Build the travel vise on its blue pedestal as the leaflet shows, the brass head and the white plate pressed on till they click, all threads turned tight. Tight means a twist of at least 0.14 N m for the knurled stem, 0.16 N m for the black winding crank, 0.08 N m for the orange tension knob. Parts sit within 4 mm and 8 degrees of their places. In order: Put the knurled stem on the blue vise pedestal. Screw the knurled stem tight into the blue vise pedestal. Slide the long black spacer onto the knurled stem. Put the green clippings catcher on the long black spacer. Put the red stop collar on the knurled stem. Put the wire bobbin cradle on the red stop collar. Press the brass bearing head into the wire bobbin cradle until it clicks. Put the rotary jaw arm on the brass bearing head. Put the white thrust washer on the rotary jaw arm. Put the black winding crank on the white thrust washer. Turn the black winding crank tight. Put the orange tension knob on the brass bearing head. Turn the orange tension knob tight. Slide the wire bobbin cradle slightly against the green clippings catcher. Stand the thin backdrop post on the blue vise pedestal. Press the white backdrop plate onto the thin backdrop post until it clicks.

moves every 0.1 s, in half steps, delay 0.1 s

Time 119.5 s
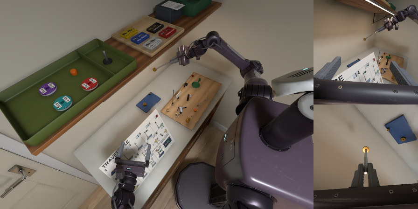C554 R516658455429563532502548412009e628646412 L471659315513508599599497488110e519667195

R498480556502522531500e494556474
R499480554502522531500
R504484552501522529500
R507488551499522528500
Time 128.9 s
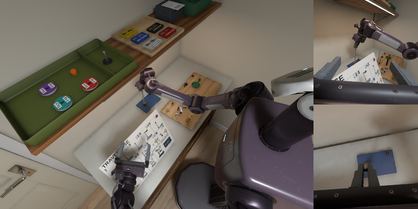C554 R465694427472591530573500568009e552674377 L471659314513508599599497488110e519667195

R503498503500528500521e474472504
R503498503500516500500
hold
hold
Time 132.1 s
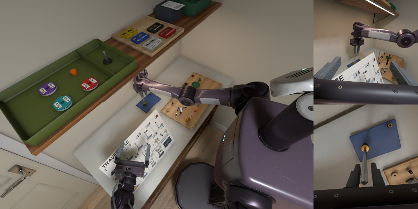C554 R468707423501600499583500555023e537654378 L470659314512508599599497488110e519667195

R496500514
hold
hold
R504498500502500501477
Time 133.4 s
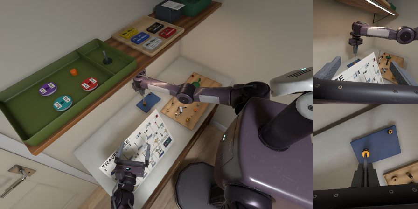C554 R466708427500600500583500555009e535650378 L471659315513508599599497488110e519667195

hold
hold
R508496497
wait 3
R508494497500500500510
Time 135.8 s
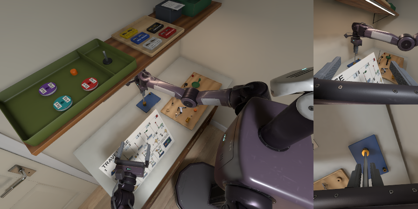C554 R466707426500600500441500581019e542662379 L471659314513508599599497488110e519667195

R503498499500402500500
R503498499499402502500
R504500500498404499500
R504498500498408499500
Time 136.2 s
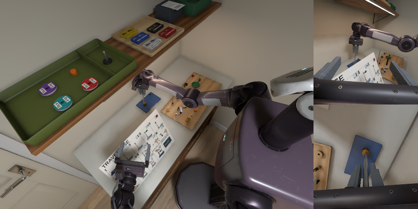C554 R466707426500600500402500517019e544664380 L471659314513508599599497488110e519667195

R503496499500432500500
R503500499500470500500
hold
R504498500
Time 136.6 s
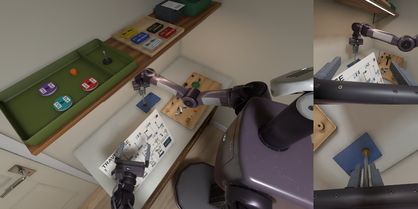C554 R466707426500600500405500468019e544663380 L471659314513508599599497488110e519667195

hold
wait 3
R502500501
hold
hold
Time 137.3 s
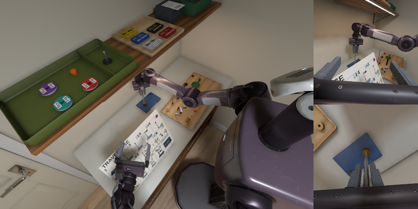C554 R466708426500600500405500469019e544663380 L471659314513508599599497488110e519667195

R503498499
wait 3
R503498499501498503481
hold
R503500499
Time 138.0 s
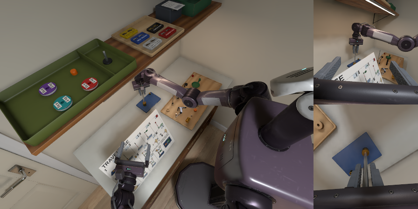C554 R466708426499600500405499468019e544663380 L471659314513508599599497488110e519667195

hold
hold
R503498499500500500500
R503498499500504500500
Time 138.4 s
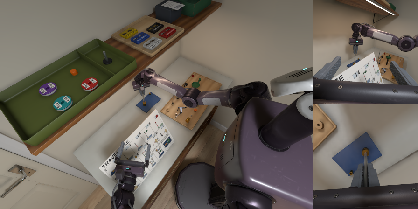C554 R466708426500600500405500468009e544663380 L471659314513508599599497488110e519667195

R503498499499526502500
R503498499499552502500
R503498499500576500500
R503498499499594502500
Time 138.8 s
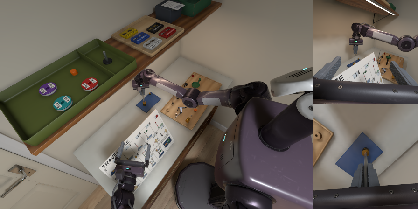C554 R466708426500600501400500496009e544663380 L471659314513508599599497488110e519667195

R503498499499602502500
R503498499499602502500
R501498498499602502500
R500498500499602502500
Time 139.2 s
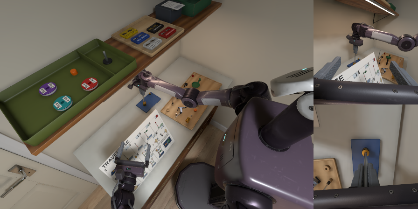C554 R466708426501600500426500567009e543662380 L471659314513508599599497488110e519667195

R500498500499602502500e484478498
R500498500501602503500
R500498500501602503500
R500498500499600502500
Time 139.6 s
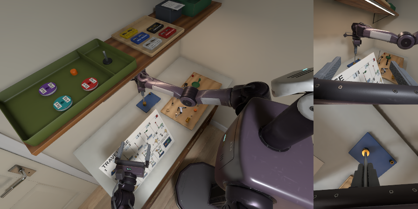C554 R466708426501600500495500600009e540658379 L471659314513508599599497488110e519667195

R499498502502598501500
R501498503502588501510
R501498503502552501500
R501498503502516501500
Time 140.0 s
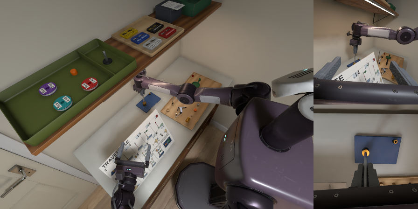C554 R466708426501600500559500581009e535651378 L471659314512508599599497488110e519667195

hold
hold
hold
R505498498500494500500
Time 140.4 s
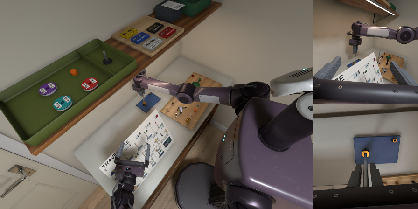C554 R465708427501600500561499579019e535650378 L470659315512508599599497488110e519667195

R506496496500470500500
R507496499500442500500
R506500500500416500500
R506500500500396500500
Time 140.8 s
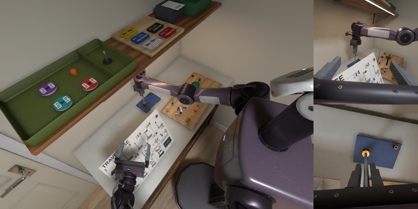C554 R465708426501600500533499594019e536652378 L471659314512508599599497488110e519667195

R506498500499390502500
R504498500499388502500
R504498500500388500500
R504498500500390500500
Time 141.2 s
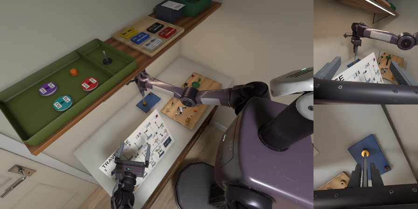C554 R466708426500600501450499587019e541659379 L471659314513508599599497488110e519667195

R503500499500388500500
R503500499500388500500
R504498500500394500500
R504498500498406499500
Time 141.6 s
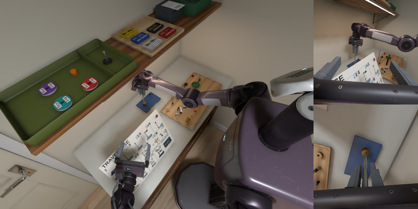C554 R466708426500600501402500519019e543663380 L471659314513508599599497488110e519667195

R504500500498442499500
R503498499
hold
hold
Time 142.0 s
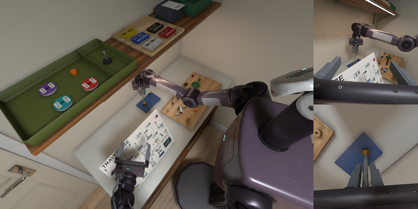C554 R466708426500600500401500483019e544663380 L471659314513508599599497488110e519667195

R504498500499500502481
hold
hold
hold
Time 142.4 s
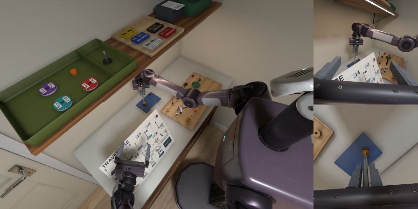C554 R466708426499600500401499483010e544663380 L471659314513508599599497488110e519667195

hold
hold
R503500499500504500500
R503500499500524500500
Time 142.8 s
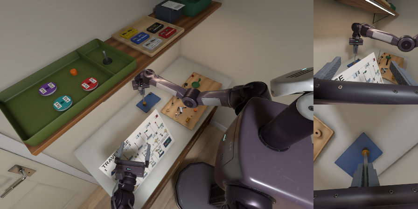C554 R466708426500600500401500483009e544663380 L471659314513508599599497488110e519667195

R503500499500546500500
R503500499500568500500
R503500499500582500500
R502500501500588500500
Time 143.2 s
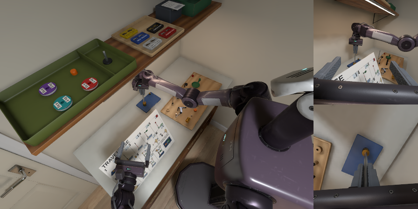C554 R466708426500600500403500524009e543663380 L471659314513508599599497488110e519667195

R502500501502590501500e492488499
R502500501502590501500
R502500501500588500500
R502500501502588501500
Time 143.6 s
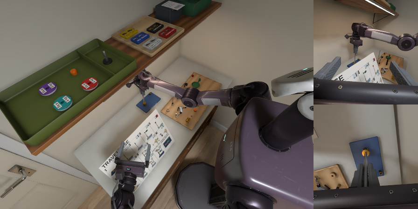C554 R466708426500600500441500580009e542661379 L471659314513508599599497488110e519667195

R501500503502590501500
R501500503500588500500
R501500503500588500500
R501500503500586500500e482470497
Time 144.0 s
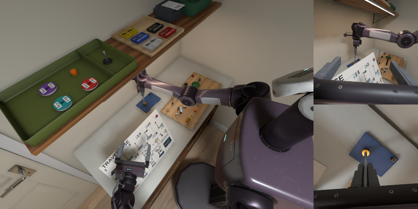C554 R466708426500600500505500600009e539657379 L471659314513508599599497488110e519667195

R501500503500576500510
R501500503500546500500
hold
hold
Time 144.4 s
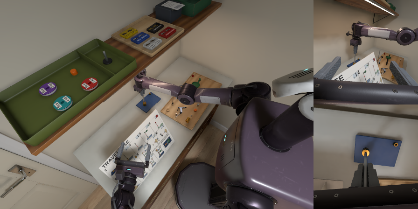C554 R466708426500600500548500588009e536652378 L471659314513508599599497488110e519667195

hold
hold
R507496499502496501500
R509496499502476501500
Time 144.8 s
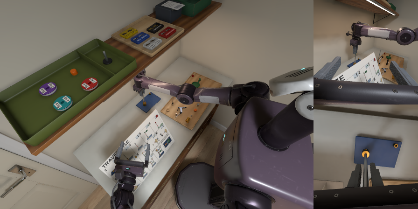C554 R465708427501600500548500588019e536652378 L470659315512508599599497488110e519667195

R506496500500450500500
R504498500498426499500
R503500499500410500500
R504500500500404500500
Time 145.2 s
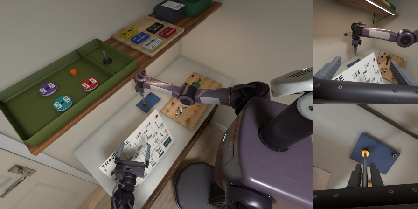C554 R466708427501600500505500600019e538655379 L471659314512508599599497488110e519667195

R504498500500404500500
R504498500499402502500
R505498498499402502500
R504498500500404500500
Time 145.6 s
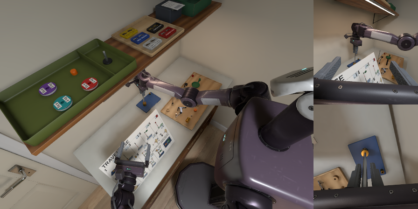C554 R466708427500600501435500576019e542661379 L471659314513508599599497488110e519667195

R503498499500406500500
R503498499500408500500
R504500500500418500500
R504498500498450499500
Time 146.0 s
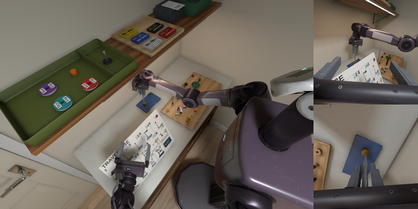C554 R466708427500600501401500513019e544663380 L471659314513508599599497488110e519667195

hold
R503498499
hold
R503498499499500502481
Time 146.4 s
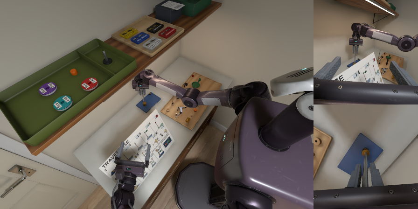C554 R466708426500600500400500499019e544663380 L471659314513508599599497488110e519667195

hold
hold
hold
hold
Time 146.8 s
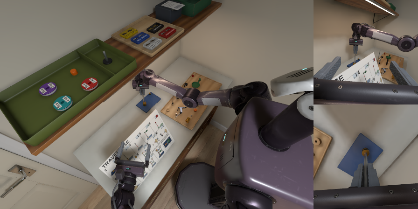C554 R466708426500600500400500499009e544663380 L471659314513508599599497488110e519667195

hold
R503498499502504501500
R503498499502526501500
R503498499502552501500
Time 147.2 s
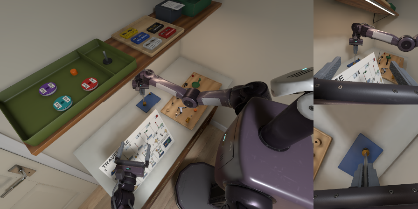C554 R466708426500600500400500503009e544663380 L471659314513508599599497488110e519667195

R503498499502574501500
R502500501502590501500
R502500501502596501500
R502500501502598501500
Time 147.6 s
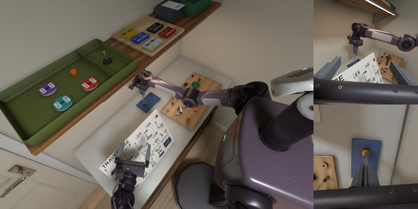C554 R466708426500600500419500559009e543662380 L471659314513508599599497488110e519667195

R500500500500598500500e486480498
R500500500500598500500
R500500500500598500500
R502500501500598500500
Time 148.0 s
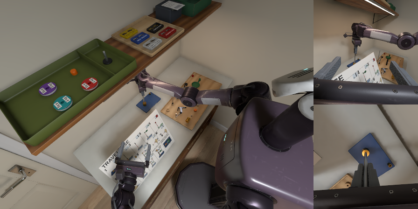C554 R466708426500600500482500598009e540659379 L471659314513508599599497488110e519667195

R502500501500594500500
R501500503500584500510
R501500503500550500500
hold
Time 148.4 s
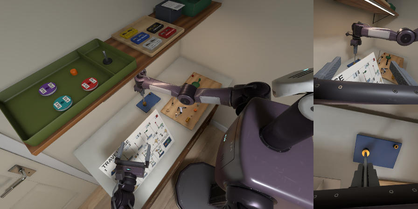C554 R466708426500600500546500589009e536653378 L471659314513508599599497488110e519667195

R501500503500502500500
hold
hold
R507496499500496500500
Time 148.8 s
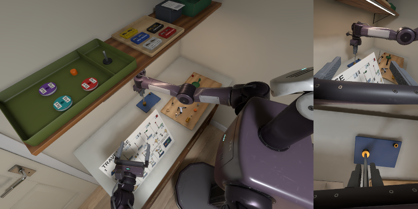C554 R465709427500600500548500588019e536651378 L470659315512508599599497488110e519667195

R508496497500472500500
R507496499500446500500
R506498500500420500500
R504500500500402500500
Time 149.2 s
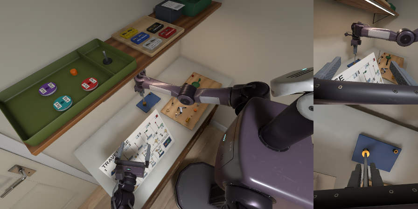C554 R466708426501600500521500598019e537654378 L471659314512508599599497488110e519667195

R504500500500396500500
R504498500499396502500
R504498500499396502500
R504498500500396500500
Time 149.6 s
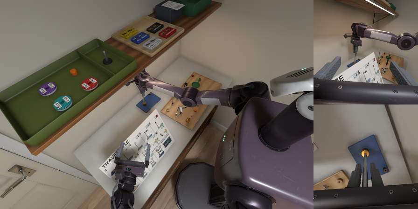C554 R466708426500600500443500583019e541660379 L471659314513508599599497488110e519667195

R504498500500396500500
R503500499500396500500
R503498499500400500500
R503498499500412500500
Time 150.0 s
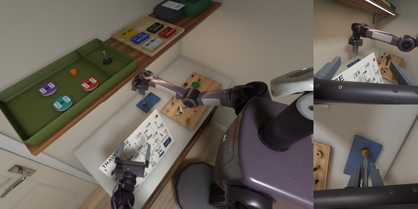C554 R466708426500600501401500516019e543663380 L471659314513508599599497488110e519667195

R504498500499448502500
R504498500497484501500
R503498499498498499500
R503498499
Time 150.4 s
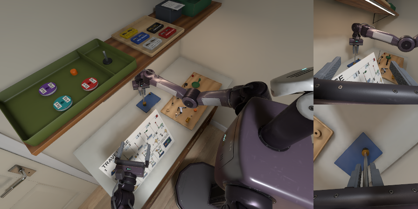C554 R466708426500600500401500483019e544663380 L471659314513508599599497488110e519667195

R504500500502500501481
hold
hold
hold
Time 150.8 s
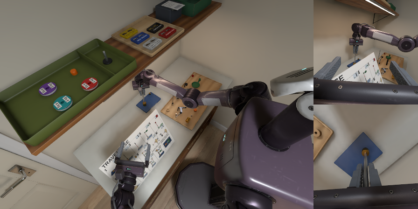C554 R466708426500600501402500483009e544663380 L471659314513508599599497488110e519667195

hold
hold
R503498499500504500500
R503498499499524502500
R503498499499546502500
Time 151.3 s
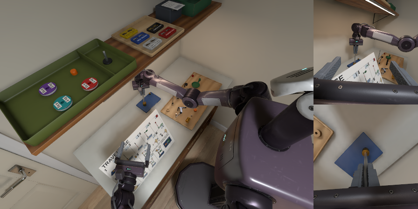C554 R466708426500600501401500484009e544663380 L471659314513508599599497488110e519667195

R502498501499568502500
R503498499499582502500
R503498499499588502500
R500498500499588502500
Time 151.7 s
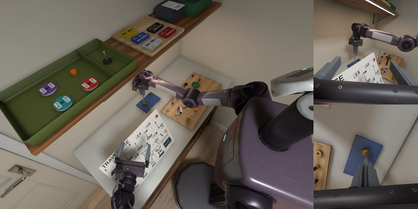C554 R466708426500600501405500532009e543663380 L471659314513508599599497488110e519667195

R500498500499588502500e487484499
R500498500499588502500
R500498500499588502500
R500498500501588503500
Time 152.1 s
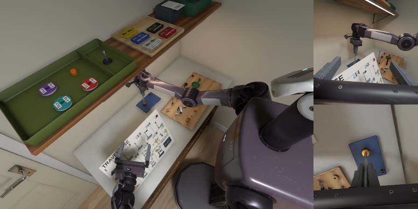C554 R466708426501600500448500585009e541660379 L471659314513508599599497488110e519667195

R500498500501588503500
R500498500501588503500
R500498500501586503500
R501498503501576503510
